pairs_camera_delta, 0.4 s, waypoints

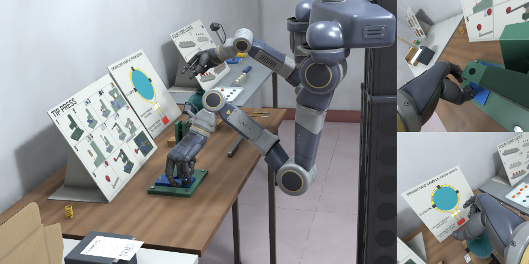R -38 -213 2126, -70 71 -4, -35 -29 89, 48, tips 15 4 124, 15 90 125, 7 44 74, -10 40 66, -22 39 59. L -44 135 1650, 5 94 34, 81 -24 54, 36, tips 29 -19 125, 24 -70 125, 6 -69 125, -10 -40 66, -21 -39 59. Base. Camera 714, -6 -94 -33

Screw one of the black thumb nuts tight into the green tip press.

R: position x=+1 y=-1 z=-3 rotation rx=+0.1 ry=+0.0 rz=+0.0 grip=-1 thumb thumb_x=+0 thumb_y=-1 thumb_z=+0 index index_x=+0 index_y=+0 index_z=+0 middle middle_x=+0 middle_y=+0 middle_z=-1 ring ring_x=+0 ring_y=+0 ring_z=+0 little little_x=+1 little_y=+0 little_z=+0 | L: position x=+11 y=-1 z=+6 rotation rx=-0.4 ry=-0.2 rz=-0.5 grip=-5 thumb thumb_x=-17 thumb_y=-5 thumb_z=-1 index index_x=+0 index_y=+1 index_z=+0 middle middle_x=+0 middle_y=+0 middle_z=+0 ring ring_x=+0 ring_y=+0 ring_z=+0 little little_x=+0 little_y=+0 little_z=+0 | base forward=+0 left=+0 turn_left=+0.1
